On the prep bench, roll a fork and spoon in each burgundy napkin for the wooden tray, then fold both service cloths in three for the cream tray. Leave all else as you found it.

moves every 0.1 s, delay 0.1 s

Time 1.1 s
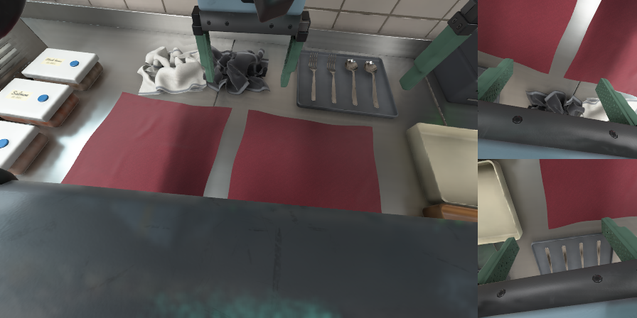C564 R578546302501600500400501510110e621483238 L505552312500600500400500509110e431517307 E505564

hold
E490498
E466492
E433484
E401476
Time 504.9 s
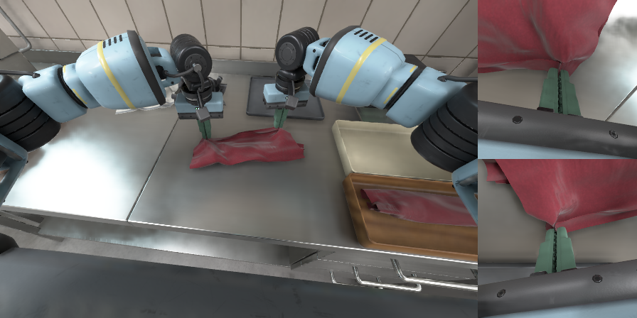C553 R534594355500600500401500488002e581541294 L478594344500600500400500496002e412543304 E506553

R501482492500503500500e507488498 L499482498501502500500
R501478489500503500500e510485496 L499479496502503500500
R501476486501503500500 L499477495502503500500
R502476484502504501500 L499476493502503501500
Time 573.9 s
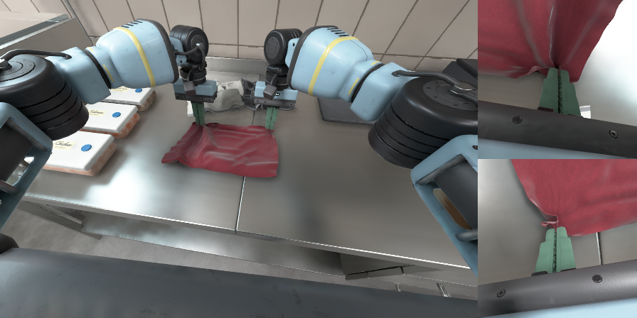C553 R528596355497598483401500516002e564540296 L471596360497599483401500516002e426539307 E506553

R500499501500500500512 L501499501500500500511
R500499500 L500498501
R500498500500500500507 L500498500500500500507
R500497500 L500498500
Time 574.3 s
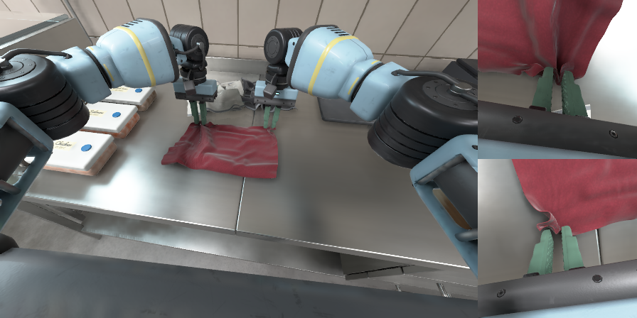C553 R528596355497598483401500516014e564540295 L471595360497599483401500516013e427538307 E506553

R500497500 L500497500
R500497501 L500496501
R500495501 L500494501
R500491501 L501491501
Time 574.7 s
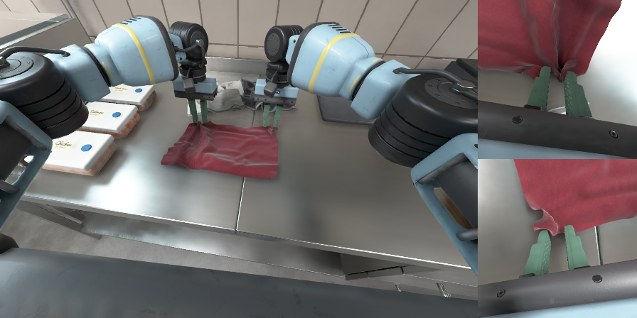C553 R528595355497598483401500516021e563539295 L471594360497599483401500516020e427538307 E506553

R500487501 L501487501500500500503
R500480500 L500480499
R500475498 L499476498
R500483497 L499483498
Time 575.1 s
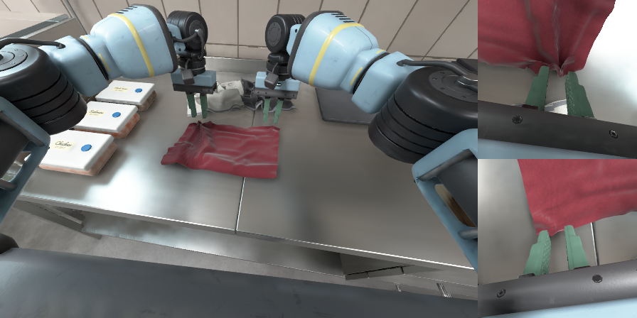C553 R527590355497598483401500516021e562537295 L471589361497599483401500516023e427535307 E506553

hold
hold
hold
R500500500
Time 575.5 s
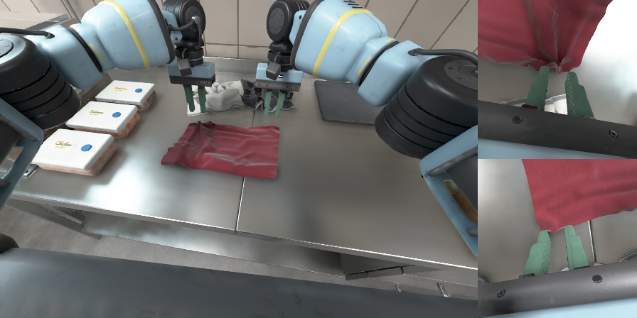C553 R527584355497598483401500516021e563534295 L471584360497599483401500516023e427533307 E506553

hold
hold
R499500497500496500503 L499500497500496500500
R499500493501492500500 L498500494500492501500
R499499491501490501500 L497499493501490501500
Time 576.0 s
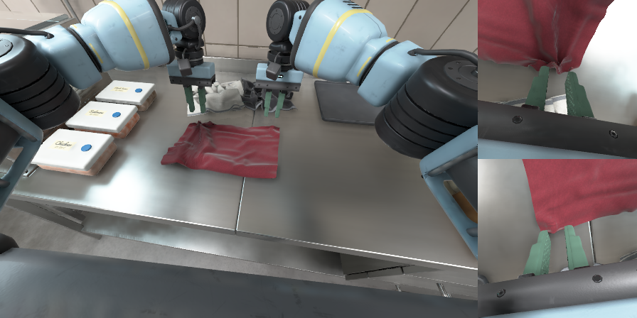C553 R527584354497598483401500514023e563534295 L471584359498599483401500514023e426533307 E506553

R499499491501489501500 L497499492501489501503
R498500490501488501500 L497499491501488501500
R498500489501487502503e515498498 L497500490501487501500
R498500488501486502500e514496498 L497499489501486502500
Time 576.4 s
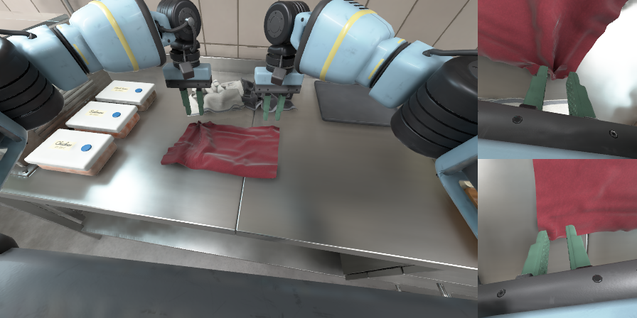C553 R527584350499599484400499497024e570534295 L470584356499599484400498497026e420532306 E506553

R498500487501485501500 L497499489501485502500
R498500486501485501500 L496500488501484501500
R498499486501484502504 L495500488501484501504
R498500486501483502500 L496499488501484502500e487494495
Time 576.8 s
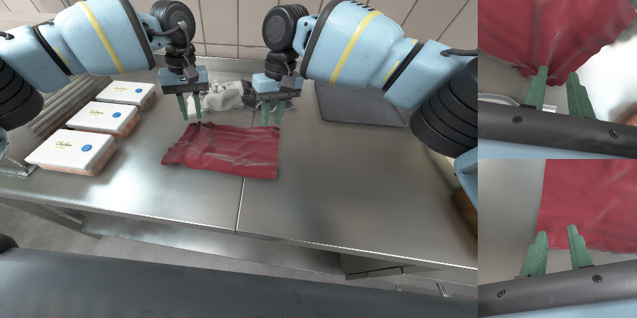C553 R526584345500599486403497474027e576533294 L468584351500599486404496474026e413532304 E506553

R497500486501483502500 L496499487501483502500
R497500485501483502500 L495499487501482502500
R497500485501482502503 L495500487501482502504
R498500486501482502500 L496499487501482502500
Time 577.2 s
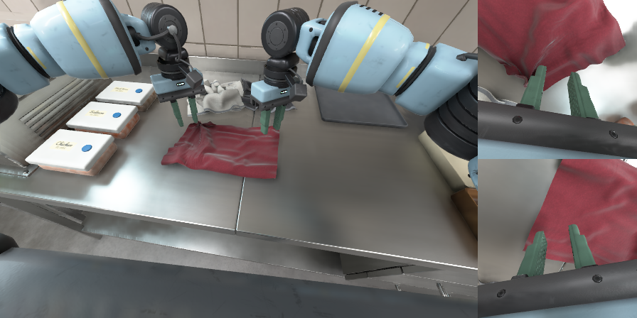C553 R525584339501599488412495453031e581534293 L466584346500599488412494453030e407530301 E506553

R498500485501482502500 L496499487501482501500
R497500485502482502500e508497498 L495499487501483501500
R497499485502483501504 L495499487501483502503
R497499486501484501500 L496500488501483502500
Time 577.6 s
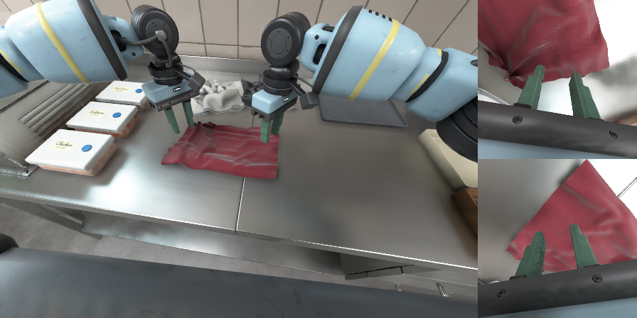C553 R523584332501600490432493427034e585534292 L464583339501599490431494428034e401529299 E506553

R498500486501484502500 L496500488501483502500
R498500487501484502500 L496500488501484502500e490494493
R497500487501484502503 L496499489501485502503
R497500488501485501500 L496499490501486501500
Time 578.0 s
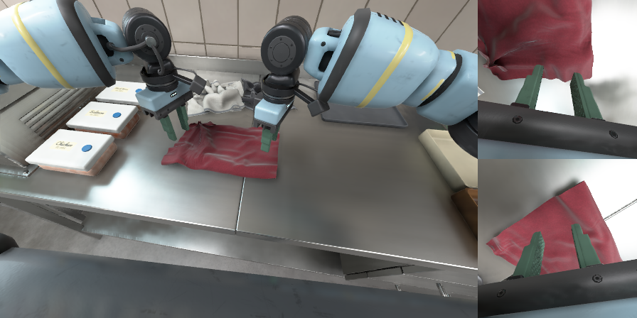C553 R522584326501600492449494414038e588534291 L463583334501600492450493414037e397527296 E506553

R498500489501487501500 L496499490501486501500
R498500490501488501500 L496500491501487501500
R498500490501489501500 L497500492501489501500
R499500491500490501500 L497500492501490501500
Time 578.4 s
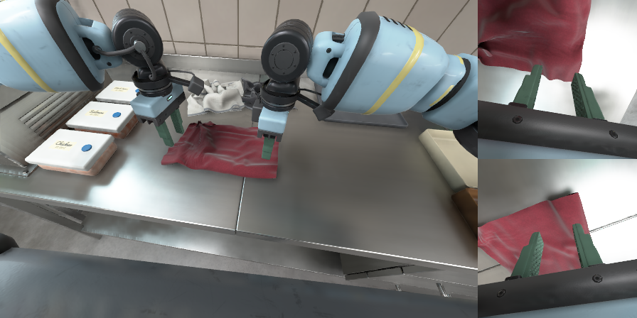C553 R521584321500600494472495404041e590535291 L461583329500600494472494404040e393526294 E506553

R499500493500491501500 L498500493500492501503
R499500496 L499500496500495501500
hold
R500500500500500500500
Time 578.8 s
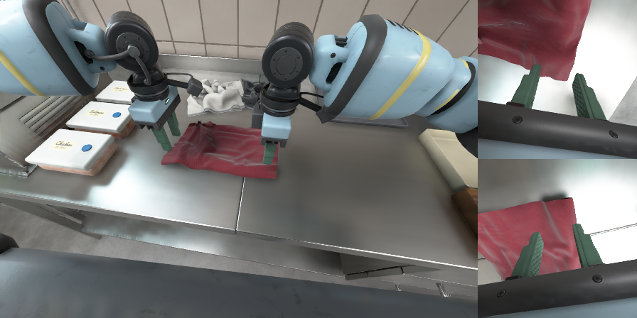C553 R520584318499600495484495401041e591536290 L460583326499600495484495401043e392526293 E506553

hold
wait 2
R500504500e500499500 L500504501
R500509500e500501500 L500509502
R499512500 L499514502
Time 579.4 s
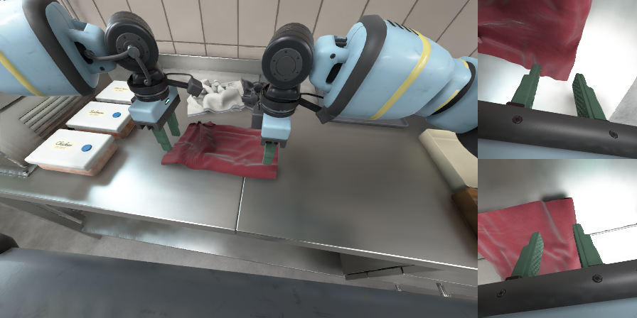C553 R520585317499600495484495401041e591535290 L459583327499600495484495401043e392526293 E506553

R499515501 L499516503
R499516501 L499517503
R500516501500500500497 L499517503
R500516500 L498517503
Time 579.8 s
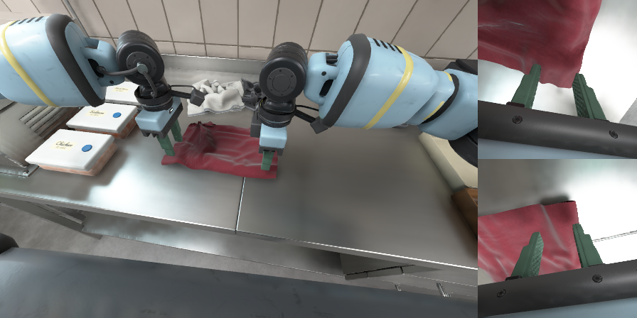C553 R520591318499600495484495401041e591539291 L459590328499600495484495401043e392529293 E506553

R500515500 L499515503
R499512500 L499513502
R499510500 L499511501500500500497
R500506500
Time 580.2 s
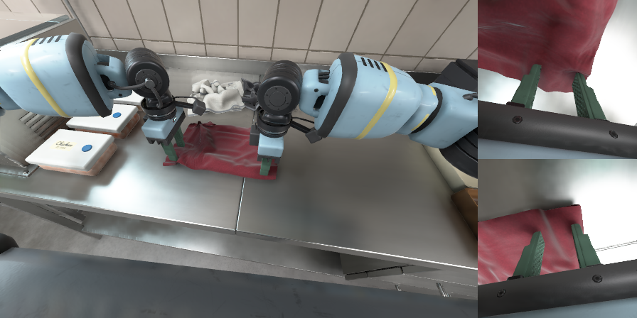C553 R520598318500600495484495401038e591542291 L459597329499600495484495401043e392533294 E506553

R500502500 L500502501
hold
hold
hold
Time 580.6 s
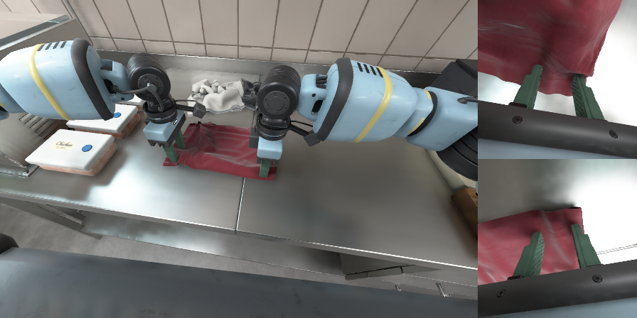C553 R520599318500600495484495401038e591543291 L458599329499600495484495401040e392533294 E506553

L500500500500500500503
hold
hold
hold
R500501500 L500501500
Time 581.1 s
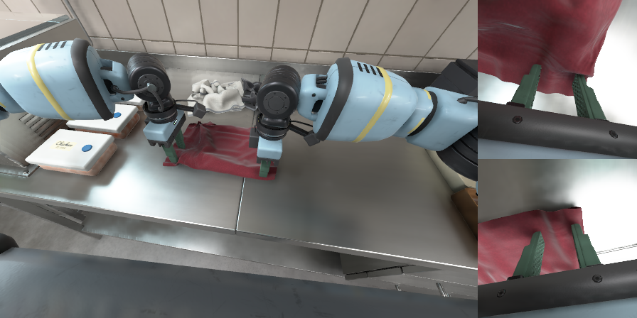C553 R520599318499600495484495401038e591543291 L458599329499600495484495401043e392533294 E506553

hold
R500501500
L500501500
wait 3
R500502501 L500502500
Le502497501
R500502500e501498500
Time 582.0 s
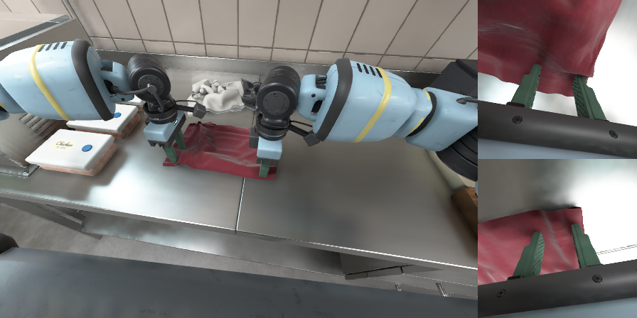C553 R520599318499600495484495401037e591543291 L458599329499600495484495401043e392534294 E506553

hold
L500502500
hold
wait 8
R500502499500500500495 L500502499499500500494
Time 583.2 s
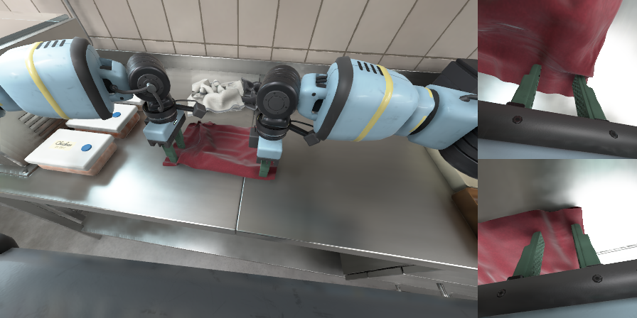C553 R520599318499600495484495401038e591542291 L458598329499600495484495401043e392532294 E506553

R500502499500500500490 L500502498499500500490
R500502499 L500502498500501500490
R500502499500500500494 L499502498500501500490
R500502498 L499502498
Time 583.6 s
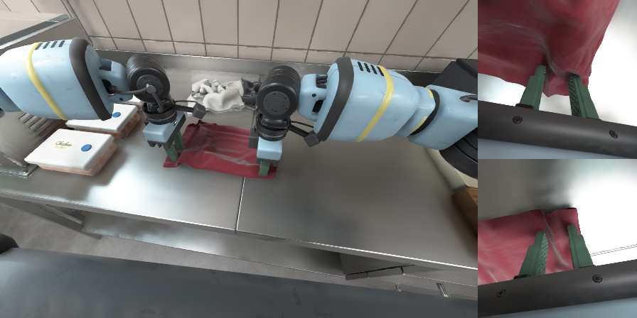C553 R519599317499600495484495401022e591542291 L459599329499600496483496401025e392532294 E506553

R500502499500500500494 L499502498499500500495
R500502499
R500502498500500500495 L500502499499499500494
L500502498
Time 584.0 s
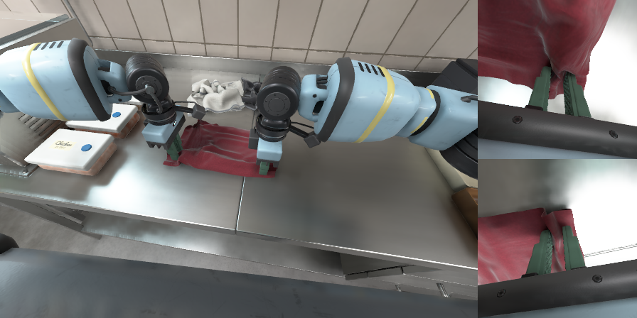C553 R519599317499600495484495401012e591542291 L458599328500600495484495401013e392532294 E506553

R500502498500500500496 L499502498500500500495
L499502498
R500503498 L499502498500500501495
R500503498 L499502498
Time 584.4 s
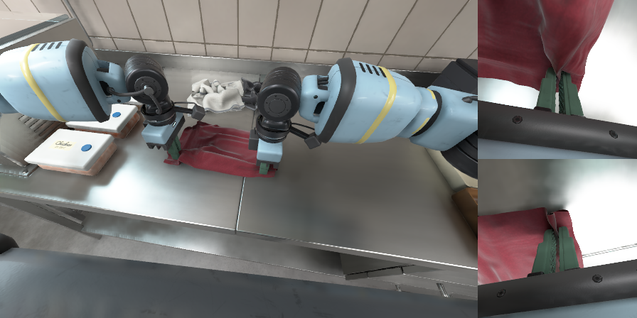C553 R519599316499600495484495401007e591542291 L458599327500600495484495401006e391532293 E506553

hold
L499502499
hold
hold
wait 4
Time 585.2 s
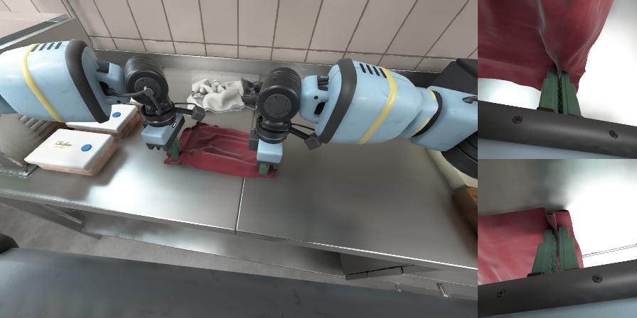C553 R519599316499600495484495401007e591542291 L458599327499600495484495401003e391532293 E506553

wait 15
R500502499 L499501500
R500497499 L499497499
R500491499 L500491499499501500500
R500486499500501500495 L500485500
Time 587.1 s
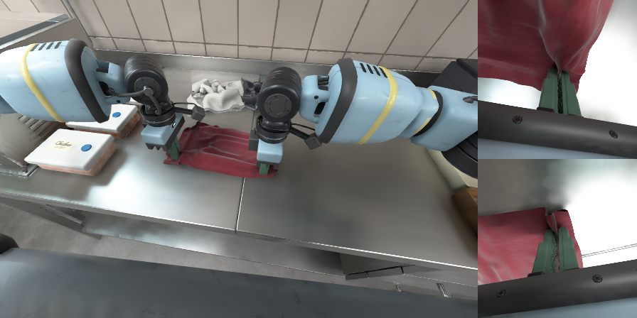C553 R519598315499600495484495401005e591542290 L458598327499600495484495401003e391532293 E506553

R501484500 L500484501500501500500
R500484500500501500500 L500485500
R500487500 L500488500500501500500
R500493500 L500493500
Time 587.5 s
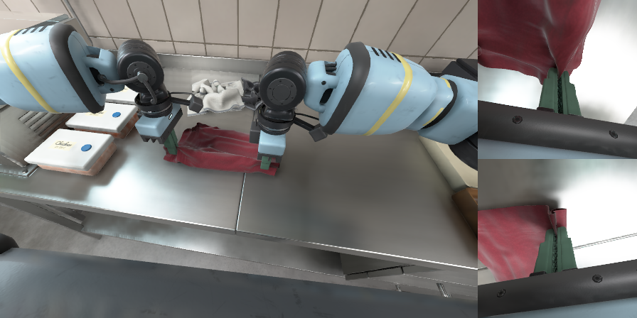C553 R519592315499600495483495402003e592539290 L458592327499600495482495402003e391529293 E506553

hold
hold
hold
hold
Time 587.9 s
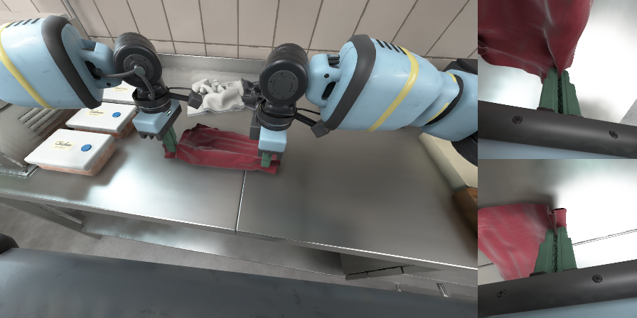C553 R519590315499600495482495402003e592538290 L458590327499600495482495402003e391529293 E506553

hold
hold
hold
hold
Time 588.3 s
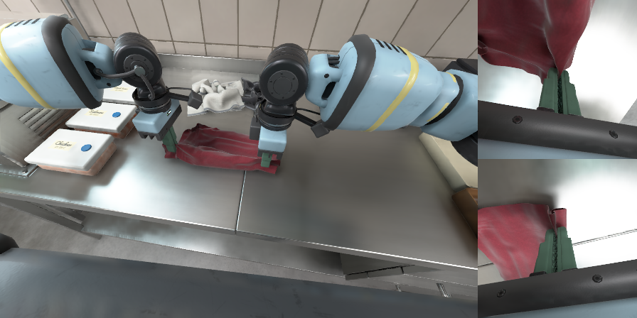C553 R519590315499600495482495402003e592538290 L458590327499600495482495402003e391529293 E506553

hold
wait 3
R500499500
hold
R500499500 L500499500
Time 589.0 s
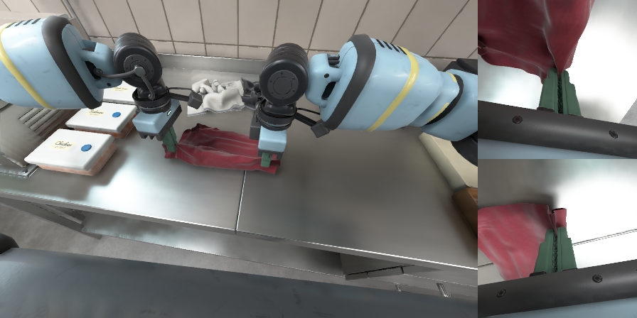C553 R519590315499600495482495402003e592538290 L458590327499600495482495402003e391529293 E506553

R500495500 L500494500
R500490499 L500489499
R500486499 L500486499
R500485499 L499485499
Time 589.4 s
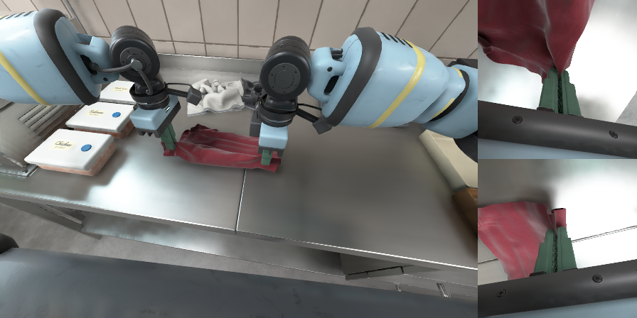C553 R519587315499600495482495402003e592537290 L458587326499600495482495402003e391528292 E506553

R500486499 L499485499
R500488499e500490499 L500488499
R501493499 L500493499
hold
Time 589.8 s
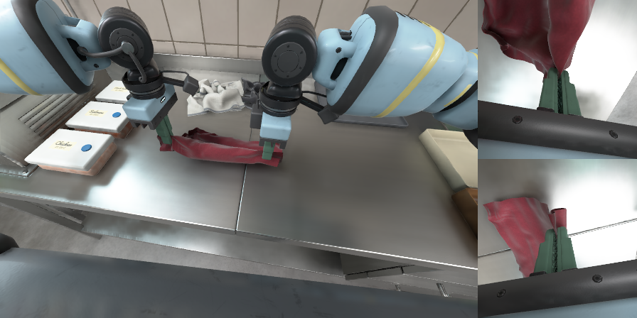C553 R519581315499600495482495402003e591534290 L458581326499600495482495402003e391526292 E506553

R500500500
hold
hold
hold
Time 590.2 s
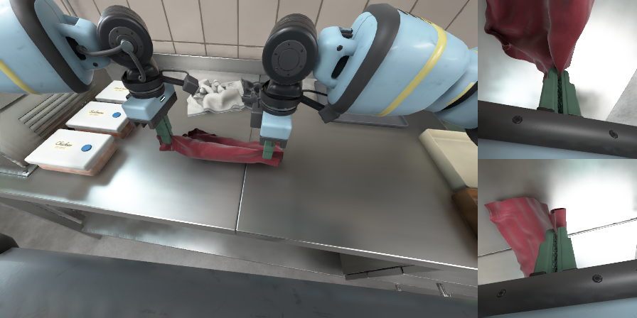C553 R519581315499600495482495402003e591533290 L458581326499600495482495402003e391525292 E506553

hold
hold
R500490497499500500500 L500489497
R500479494498500500500 L499478493499500500500
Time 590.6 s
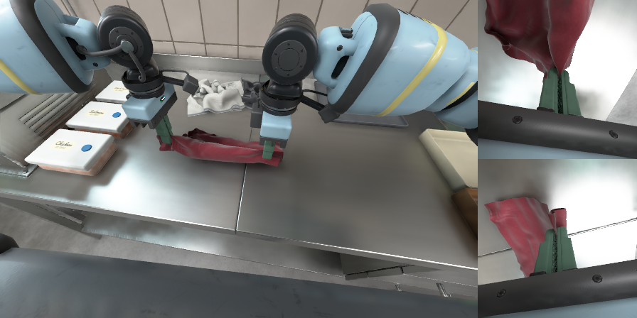C553 R519581315499600495482495402003e591533290 L458581326499600495482495402003e391525292 E506553

R499472491498500500500 L498472489498500500500e498484494
R498471487497499500500 L497471486496499501500e498485494
R498473483496499500500 L496473483496499501500e498490495
R498477479495500500500 L496477479495500501500e496491494
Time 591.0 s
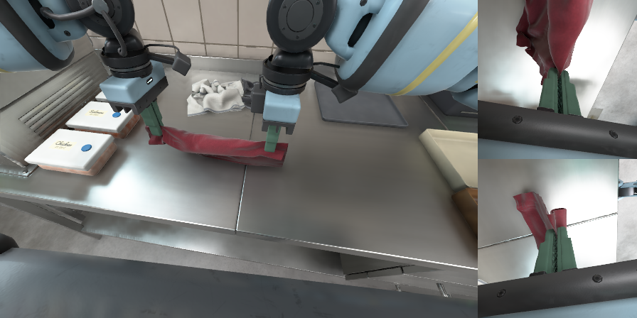C553 R518568310498600491483491402003e591528290 L457568321498600491483491402003e390520290 E506553

R496483474494500501500 L496483473494500501500e494493493
R495489468492499501500 L495489467493499501500e492496492
R495493461491499501500 L493493460491499502500e490498491
R493495455490499502500 L492494454489500502500e489498490
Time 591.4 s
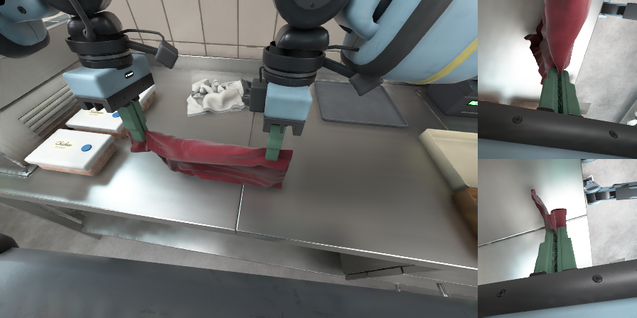C553 R517562299497598483483483403003e590525289 L455562310497599484484483403003e387517286 E506553

R493497454490500502500 L492496453490500501500e488500489
R494499455491500501500 L493499455491500501500e487502489
R494503457492500501500 L493503458492500501500e489503490
R494506461493500501500 L494506462493500501500e489504491
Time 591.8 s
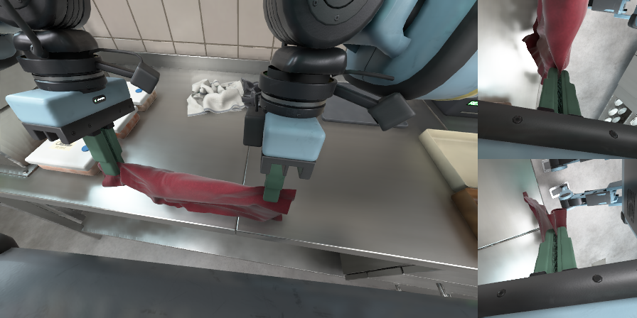C553 R513560277495595469485469406003e591525289 L451561287495595469484468407003e382517282 E506553

R496509471495500501500 L495508471
R497511481497500500500 L497510481497500500500
R498515489 L498515489
R499518494 L499519494
